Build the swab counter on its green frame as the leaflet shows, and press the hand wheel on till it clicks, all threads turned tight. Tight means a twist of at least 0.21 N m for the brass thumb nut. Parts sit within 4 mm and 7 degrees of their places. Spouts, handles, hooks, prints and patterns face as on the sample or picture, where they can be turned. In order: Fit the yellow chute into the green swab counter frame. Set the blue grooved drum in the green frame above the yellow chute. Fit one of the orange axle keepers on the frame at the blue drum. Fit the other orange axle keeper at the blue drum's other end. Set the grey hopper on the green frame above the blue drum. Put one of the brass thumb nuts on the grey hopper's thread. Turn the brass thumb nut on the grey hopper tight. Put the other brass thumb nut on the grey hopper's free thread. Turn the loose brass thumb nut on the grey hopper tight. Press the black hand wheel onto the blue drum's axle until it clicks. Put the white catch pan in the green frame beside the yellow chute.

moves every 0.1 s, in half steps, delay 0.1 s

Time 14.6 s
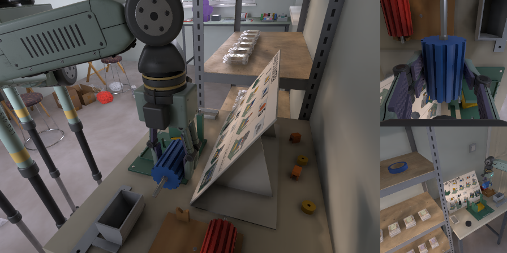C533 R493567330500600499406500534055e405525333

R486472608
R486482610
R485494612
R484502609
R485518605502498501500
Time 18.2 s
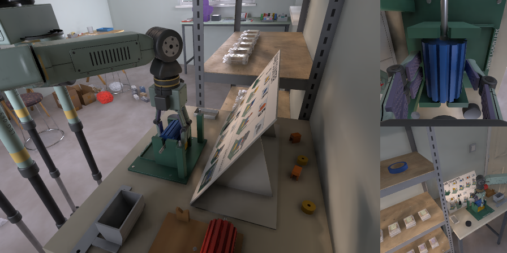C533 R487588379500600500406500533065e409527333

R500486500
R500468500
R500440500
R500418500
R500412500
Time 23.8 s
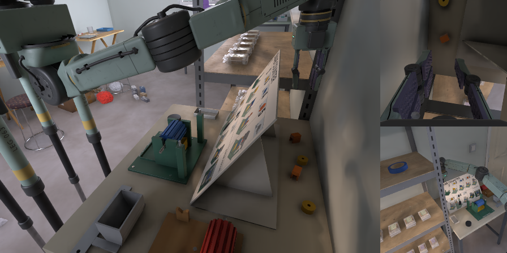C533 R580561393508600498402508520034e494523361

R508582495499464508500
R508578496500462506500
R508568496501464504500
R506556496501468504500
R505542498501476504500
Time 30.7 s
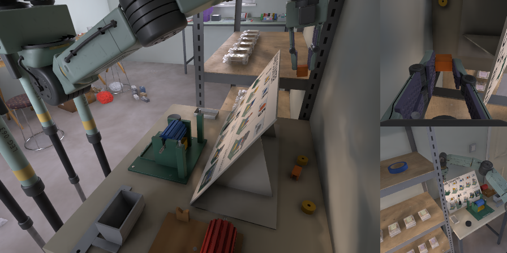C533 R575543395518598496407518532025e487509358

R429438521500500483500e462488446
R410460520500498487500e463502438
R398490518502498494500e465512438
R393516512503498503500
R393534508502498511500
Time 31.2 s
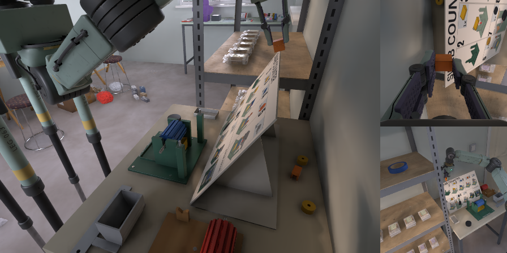C533 R555530400532595496411532533025e477508343

R390542503501498515500
R395546496502500518500
R397546490501500520500
R395548485501500520500e458510457
R396548481501500520500e456512456
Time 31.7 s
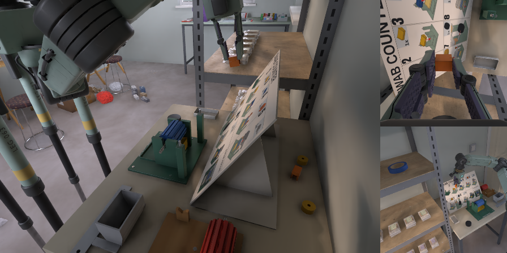C533 R527539400523597497408522533025e467511330

R397552478503500522500e457522455
R401558474503500522500
R407564475503500520500
R413572475504500518500
R435584480503500514500
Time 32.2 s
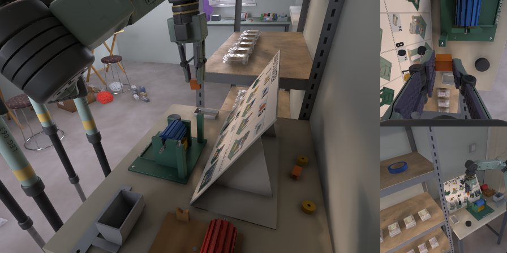C533 R501553394508600498406508534025e455517318

R454592485502500511500
R477574494
R490550498
R498522499
R500508500
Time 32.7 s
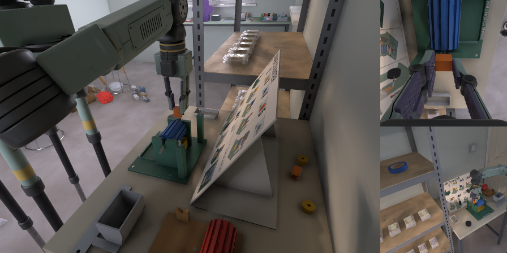C533 R491572391500600500406500534025e450528312

hold
hold
R501502498
R501504498500498500500
R499508497
R500512500
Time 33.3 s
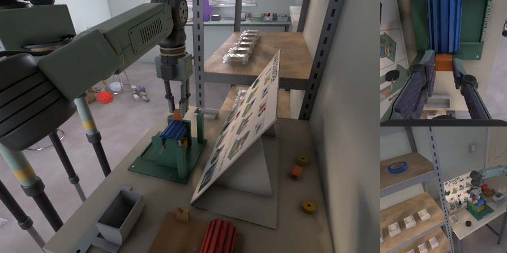C533 R491574390500600500406500533025e450529311

R500518500
R500520500
R500518500
R500514500
hold
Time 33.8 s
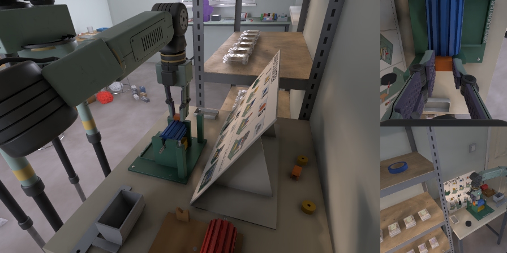C533 R491578390500600500406500533025e450531311

R500502500
hold
hold
R500502500500500500510
hold
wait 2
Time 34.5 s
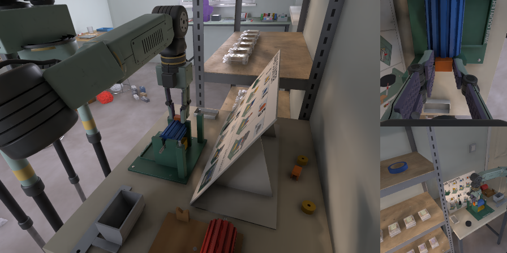C533 R491579390500600500406500533028e450531311

hold
hold
R500484500
R503464499
R514436492499500497500
R525418484498500495500
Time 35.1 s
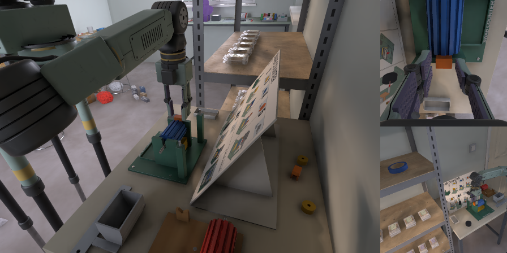C533 R491575390500600500406500533035e450529311

R542408473495500490500e476432513
R554414469496500488500e474432514
R565418462495500485500
R573428458495500485500
R580434455495500483500
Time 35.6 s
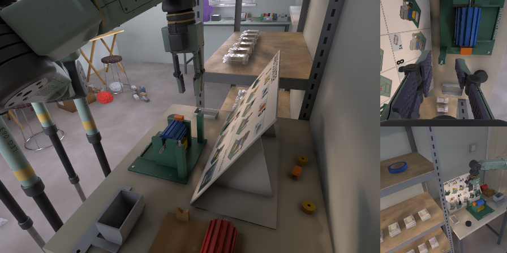C533 R502553383509600497406510533035e446516314

R582440455495500485500
R587446455495500485500
R591454454496502488500
R596462454497502490500
R597470456498502493500
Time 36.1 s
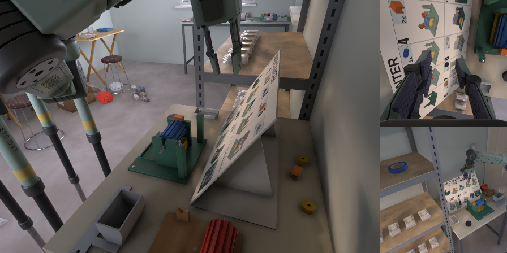C533 R525538371521598493408522533035e450512318

R599482457
R600490458501502498500
R595506462501502503500
R581520470501502504500
R566540475502502507500
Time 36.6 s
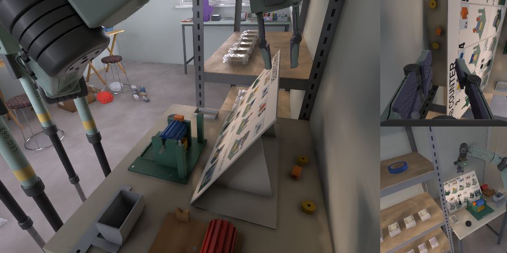C533 R550533360521597494409522534035e463511327

R557558478501500509500
R544574484502496511500
R534582489502490511500
R526586492502484511500
R519584494500476511500
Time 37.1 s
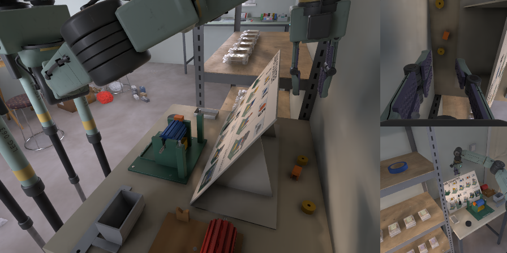C533 R563548355512599496406513532035e474518333

R515582495500466511500
R512578496501456509500
R510574497501446509500
R507566498500440506500
R504556499501436504500
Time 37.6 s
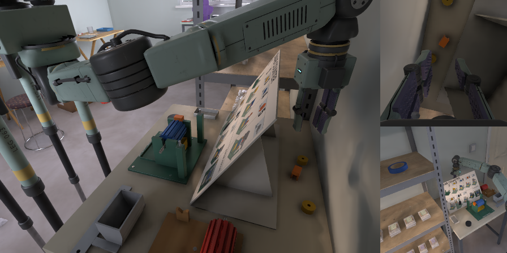C533 R567567354504600499400504504035e480529334

R504546499499436502500
R503540499499436502500
R503536499499438502500
R500530500500440500500
R500526500500444500500
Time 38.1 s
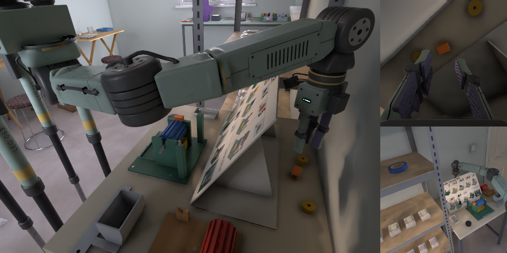C533 R568581353500600500417500444035e481536333

R500518500500456500500
R500512500500472500500
R500506500500486500500
hold
hold
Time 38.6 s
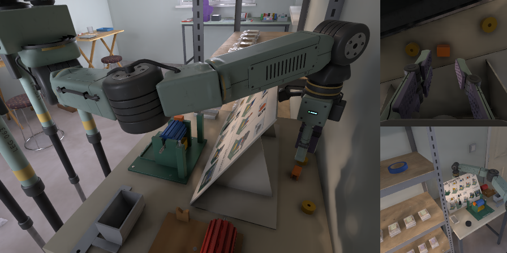C533 R568586353500600500440500420035e481538333

hold
Re496478501
Re492452504
Re491440507
Re491440512
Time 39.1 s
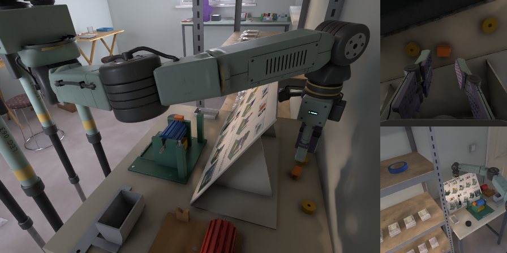C533 R568586354500600500440500420035e481534333

Re493438519
Re494444521
Re497444526
Re498448529
Re498450533
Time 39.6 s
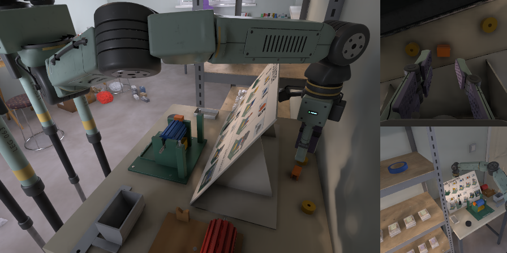C533 R568586354500600500440500420035e479518338

Re500454536
Re501458539
Re503468533
hold
hold
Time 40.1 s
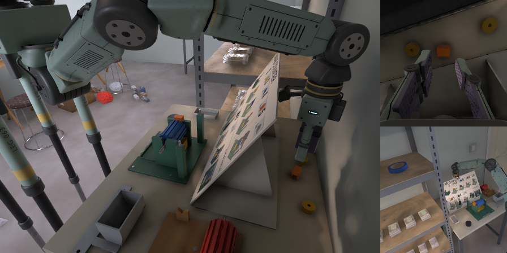C533 R568586354500600500440500420035e480507347

hold
R500514500
R500528500e502520484
R500550500e504538472
R500560500e503548467
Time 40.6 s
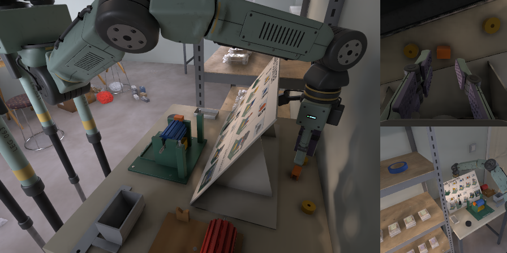C533 R568589353500600500440500420035e480509347

R500552500e503542474
R500534500e502528484
R500516500e500516489
R500510500e497514490
R500502500
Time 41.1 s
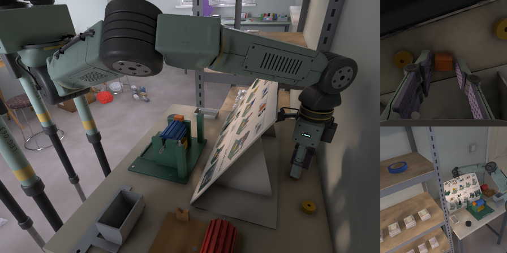C533 R568599353500600500440500420035e481518341

hold
hold
R500500500500500500484
hold
hold
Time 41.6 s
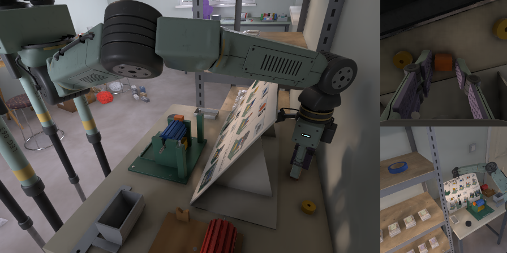C533 R568600354500600500440500420033e481519340

hold
hold
hold
R500500500500500500492
hold
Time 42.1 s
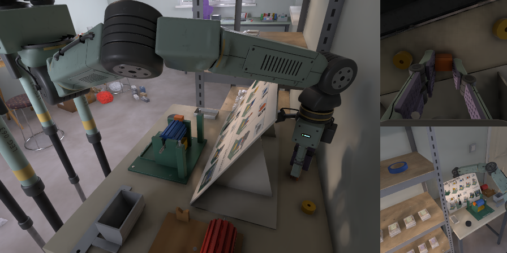C533 R568600353500600500440500420025e481519340

hold
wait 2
R500484500e496502494
R500466500500504500500e493502491
R500446500500518500500e491502488
R500434500500534500500e491498490
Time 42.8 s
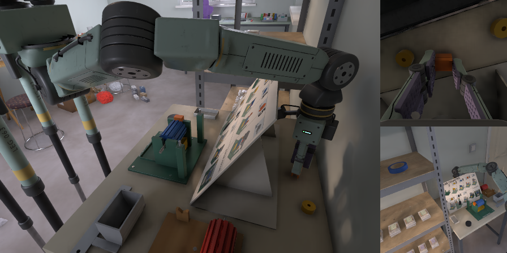C533 R568596354500600500439500420025e480519339

R498436499500550500500e491502488
R497440501501558498500e493502489
R497444501501562498500e495502492
R497446501501564498500e494494498
R497446501501566498500e494492498
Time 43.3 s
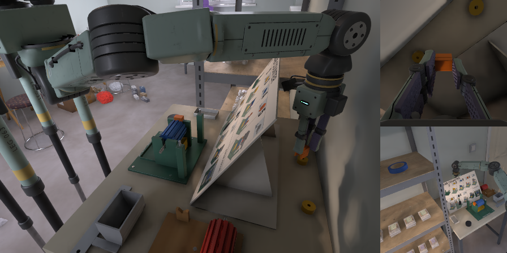C533 R568580354501600500411501454025e478519336

R495442502499564496500e492486497
R493434502500562494500e489484496
R492428504500558494500e485478499
R488420504499552491500e482478496
R485418507498542489500e480482491
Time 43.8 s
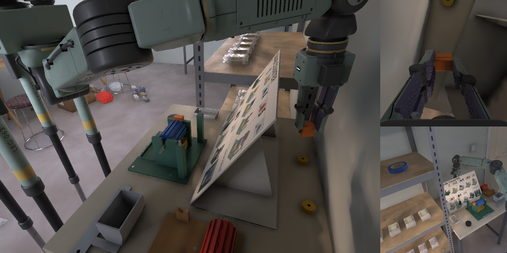C533 R566564354506600499401506509025e475515336

R480420508497530486500e476484485
R477420511497522486500e474484484
R470418512497514484500e468482482
R461420513495508483500e458476480
R443428517495502483500e451486470
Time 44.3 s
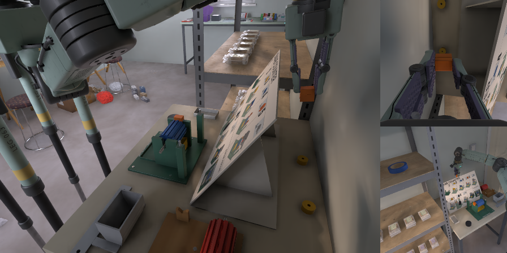C533 R561542357518598494408519534025e468510332

R423438523495498483500e442490462
R406466523497496490500
R397496524501496498500
R396522522504496508500
R395534519504498512500
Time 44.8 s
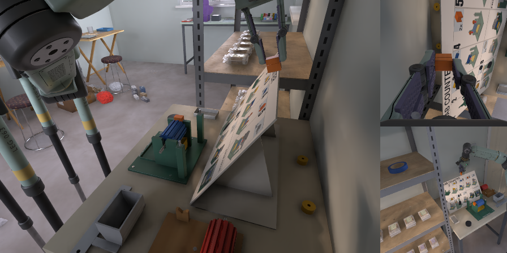C533 R540530362530595490411531533025e452507322

R396542517505498515500
R395546513505498517500
R397550509506500519500
R397554507505500521500e446518474
R401558504508500520500e442518477
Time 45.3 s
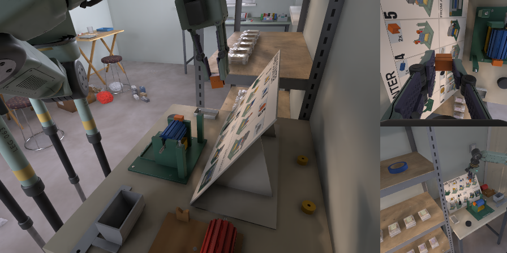C533 R513540366520598493408521533025e437511313

R403562503508500520500
R408570501508500520500
R417578500506498519500
R436588500505498515500
R458590499503500510500
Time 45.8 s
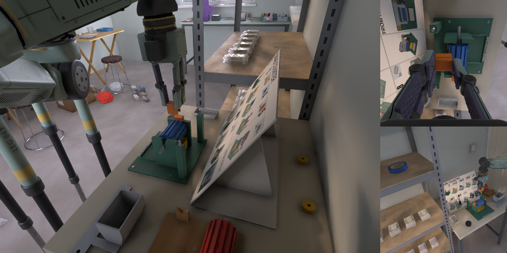C533 R488557367505600498406505533025e423519307

R477574500502500505500
R494548500
R500524500
hold
hold
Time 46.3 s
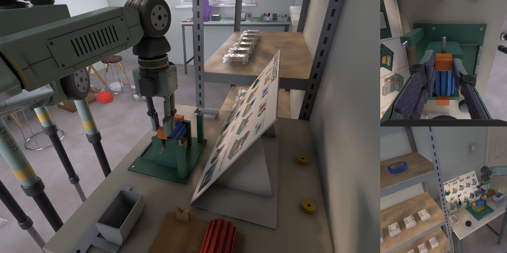C533 R483573366500600500406500533025e419528304

hold
R500502500
R500506500
R500510500
R500512500
R500514500
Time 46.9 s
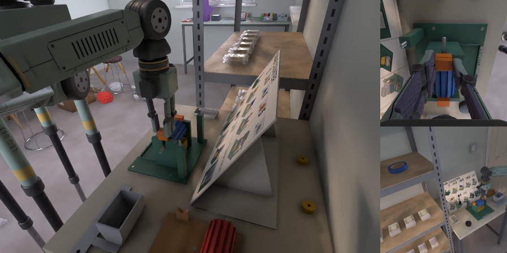C533 R483575367500600500406500533025e419528304

R500516500
R500516500
R500514500
R500508500
hold
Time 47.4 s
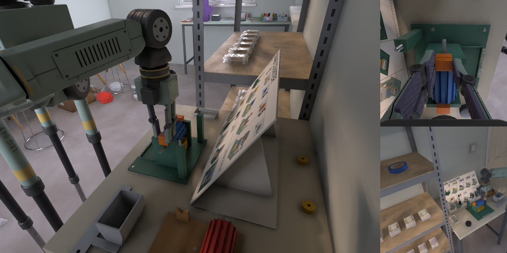C533 R483579366500600500406500533025e419530303

hold
R500502500500500500510
hold
hold
hold
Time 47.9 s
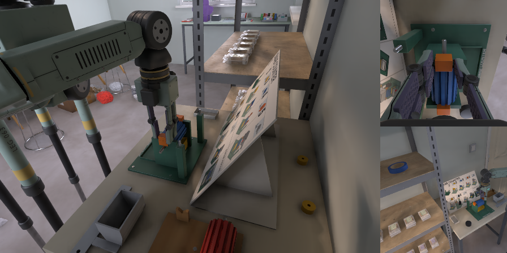C533 R483579366500600500406500533031e419531303

hold
hold
R500488500
R499476497500500500537
R495476485
R486488467
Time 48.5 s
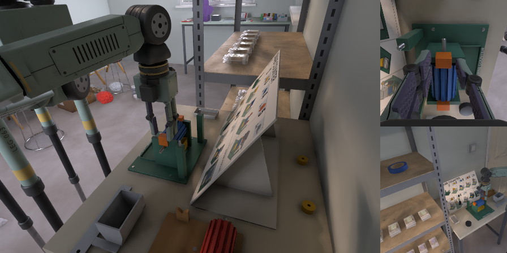C533 R482576366500600500406500533037e419529304

R473498439e423504500
R464506417e394498506
R460510405500498500500e390508511
R459512402e393500520
R459516402e404508523
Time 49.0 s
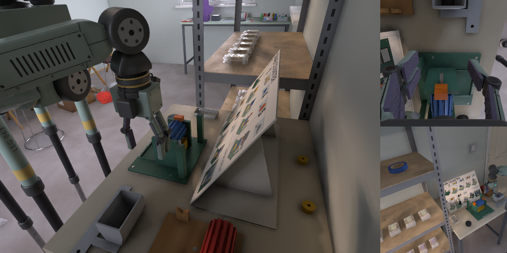C533 R474576347501600501405500532072e398531304

R456518403e418524521
R460528407499498502500e423516523
R464538417e437498526
R476540442e457498518
R489532472e481512506
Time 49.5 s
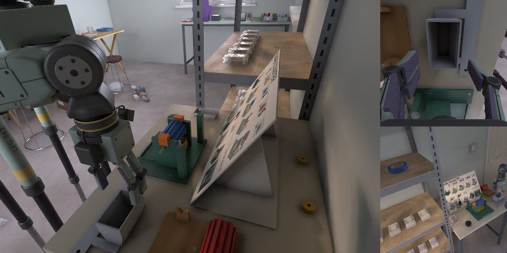C533 R464584323500600501405499532072e376534311

R497518490e496508501
R499508497498500499500e497502501
hold
R501500503
R502500501
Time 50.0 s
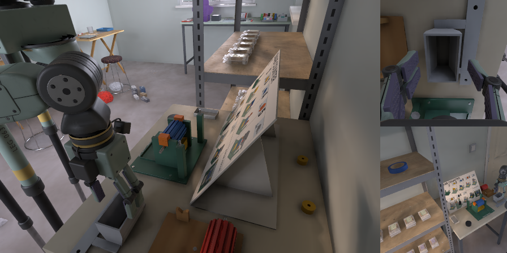C533 R463587321500600500405500532072e374535312

R502512501
R502526501
R502536501
R500538500
R499526502
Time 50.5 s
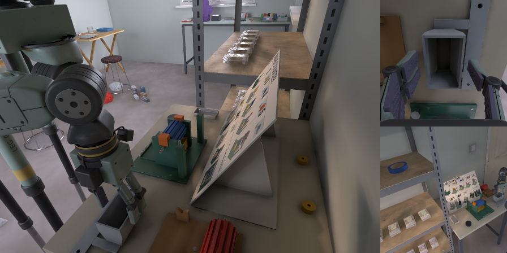C533 R464592321500600500405500532072e374537311

R499512502
R500504500
hold
hold
R500500500500500500475
hold
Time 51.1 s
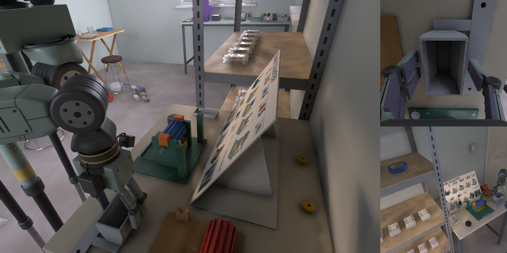C533 R463596322500600500405500532073e374539311

hold
hold
hold
hold
hold
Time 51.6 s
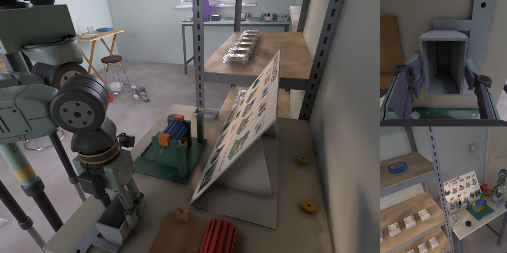C533 R463596322500600500405500532056e374539311

hold
hold
hold
R500482500500502500500
R500462500500508500500
R501440503500528500500
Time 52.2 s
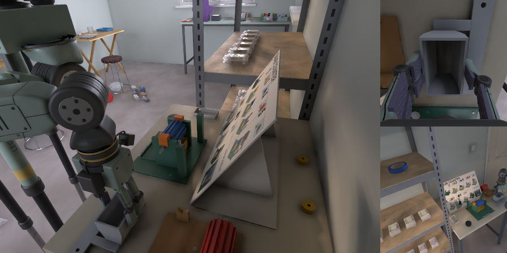C533 R463593322500600500405500533055e374539311

R502426505500548500500
R504418508500570500500
R504422512500584500500
R508424520502592501500
R511428528502592501500
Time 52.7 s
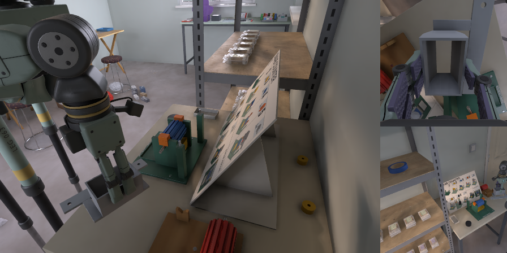C533 R464574324500600500438501578055e374524314

R516434538500594500500e525456507
R520442545500592500500e533486491
R521452552502592501500e545502480
R523458559502594501500e551496482
R527470565500594500500e557494483
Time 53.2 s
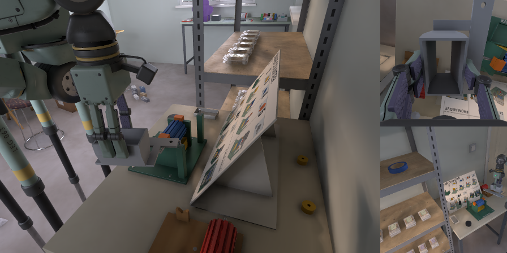C533 R468559334500600500510500600055e381514315

R530480570500594500500e567498480
R529492572502594501500e566496483
R529498572502594501500e569498485
R531500573500596500500e571490492
R531502573501596498500e568482499
